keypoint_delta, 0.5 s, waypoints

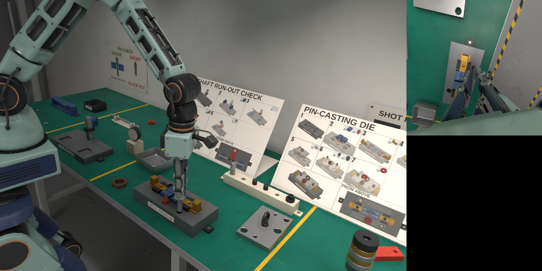R -38 489 703, 0 100 0, -20 0 -98, 13. Base. Camera 601, 2 42 91, 100 -5 0

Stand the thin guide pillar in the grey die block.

R500506502498501487503501512 B500500500
